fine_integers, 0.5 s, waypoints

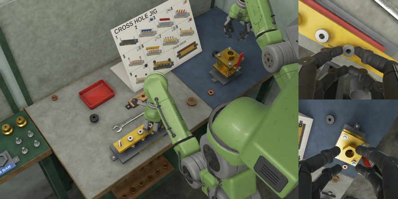R 529 -378 224, 0 0 -100, -88 -47 0, 24, tips 18 -20 146, 18 20 147, -18 20 146, -18 -20 147. L 450 122 77, 0 0 -100, 50 -87 0, 16, tips 19 16 146, 18 -16 146, -18 -6 143, -18 6 143. Base. Camera -112 603 1210, 47 -38 -79, -62 -79 1
52943,-37800,22428,-26893,16170,-46,2390,1803,-1997,14634,1842,1994,14658,-1842,1988,14638,-1842,-1991,14667,44983,12228,7658,30342,8127,-11,1616,1854,1620,14645,1842,-1596,14639,-1842,-620,14310,-1842,582,14330,0,0,0

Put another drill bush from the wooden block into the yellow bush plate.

52948,-37761,22439,-26898,16172,-56,2367,1802,-2000,14630,1842,1977,14651,-1842,1997,14633,-1842,-2000,14662,44869,12243,7844,30339,8126,-22,2327,1854,1945,14682,1842,-1901,14660,-1842,-903,14340,-1842,866,14360,4,-9,-2
